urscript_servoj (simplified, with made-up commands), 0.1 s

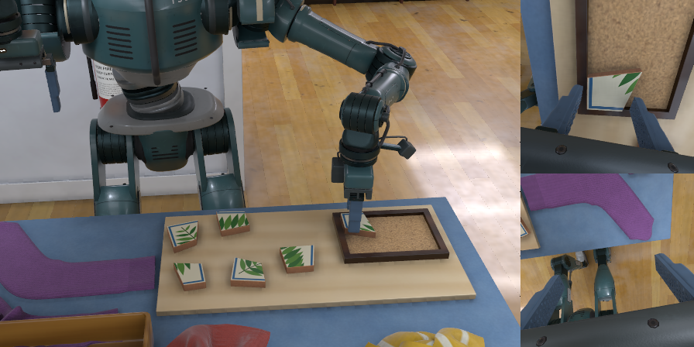R joints 118 56 -91 116 -65 103 -117, 366 -226 270, 0 0 -100, 0 -100 0, 110. L joints 51 56 -48 99 71 -100 108, 462 333 47, 0 0 -100, 97 -26 0, 58. Torso joints 377. Base. Camera 1341 16 738, -83 14 -55, 17 99 -1
right: servoj([2.0662, 0.9800, -1.5821, 2.0257, -1.1392, 1.8018, -2.0462])
right: rq_move(0)
left: servoj([0.8940, 0.9802, -0.8410, 1.7227, 1.2311, -1.7536, 1.8889])
left: rq_move(119)
set_torso([0.377])
set_base([0.000, 0.000, 0.0000])

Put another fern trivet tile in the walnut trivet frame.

left: servoj([0.9399, 0.9420, -0.8384, 1.7189, 1.2375, -1.8069, 1.9110])
left: rq_move(105)
